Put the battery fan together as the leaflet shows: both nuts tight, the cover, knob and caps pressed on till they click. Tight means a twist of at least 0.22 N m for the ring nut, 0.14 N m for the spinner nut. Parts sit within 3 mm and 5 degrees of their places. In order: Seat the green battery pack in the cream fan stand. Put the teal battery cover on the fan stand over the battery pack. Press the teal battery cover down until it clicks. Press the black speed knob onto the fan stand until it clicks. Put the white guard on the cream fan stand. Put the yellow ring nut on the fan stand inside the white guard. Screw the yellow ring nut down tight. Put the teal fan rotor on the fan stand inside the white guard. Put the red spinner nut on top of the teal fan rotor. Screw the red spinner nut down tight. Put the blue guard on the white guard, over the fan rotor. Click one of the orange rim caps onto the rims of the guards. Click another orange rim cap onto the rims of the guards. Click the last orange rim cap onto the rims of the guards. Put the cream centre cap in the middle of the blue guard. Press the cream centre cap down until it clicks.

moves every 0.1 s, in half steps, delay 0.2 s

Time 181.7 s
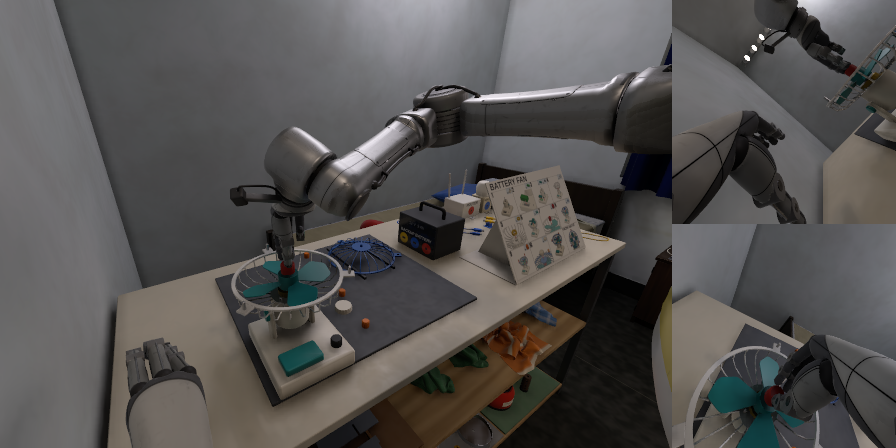C523 R474574377499600501475499597011t516536634i525565636m507563634r489544572e551513407 L445589312440559555524578442103t509510633i525388635m507387635r489387631e533601206

R505498502499428498500t500501500m500510503
R504496501498404501500t500502500m499493497
R504496499498392501500m499489496
R504498499499388503500m500491496
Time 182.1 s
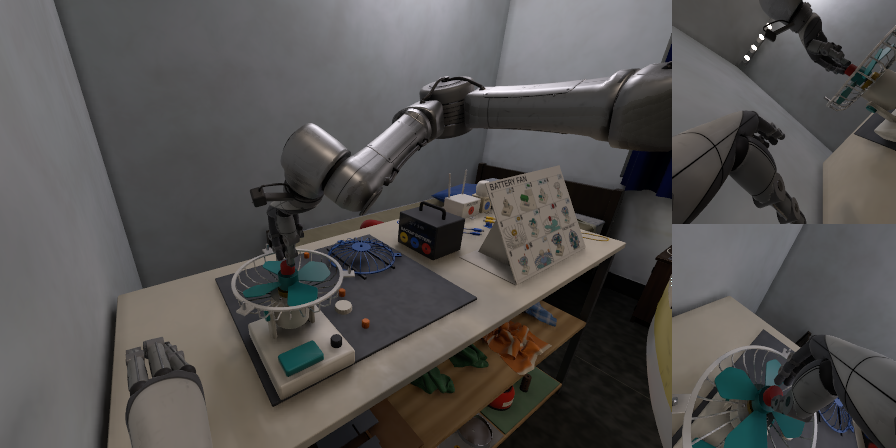C523 R474574377501600500434500575018t516535635i525565636m507575639r489544572e560508413 L445589313441559555524578442103t509510633i525388635m507387635r489387631e533601205

R504498499498388501500
R504500499498388501500e552460522
R502498499496396501500m500498499
R502496499496414501500m500497499
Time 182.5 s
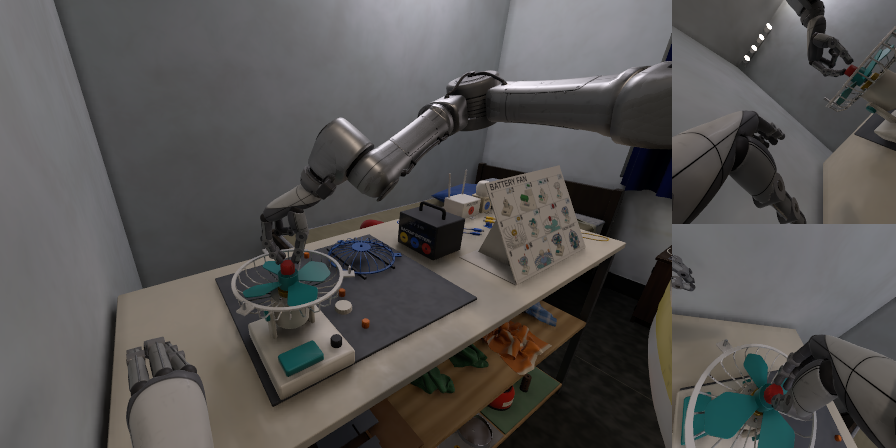C523 R475574377502600501401502514014t516536635i525565636m507567636r489544572e572506420 L445589313440559555524578442103t509510633i525388635m507387635r489387631e533601205

R501496497496428501500
R501496497498434501500m500496499e478468486
R502496499501434502500e479524495
R504498499500430500500m500496498
